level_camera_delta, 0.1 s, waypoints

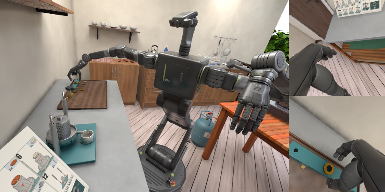R -561 466 1186, 0 100 0, -97 0 -24, 52, tips 15 13 124, 24 81 125, 7 80 125, -10 40 66, -21 39 60. L 354 239 402, 0 100 0, 60 0 80, 96, tips 15 12 123, 21 -106 124, 4 -106 125, -13 -107 122, -28 -104 102. Base. Camera 535, 5 42 91, 99 -13 0

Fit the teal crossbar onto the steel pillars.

R500499498500500500499t500499500i500499500m500500500r499499499l500500500 L500500499500499500500 B500500500
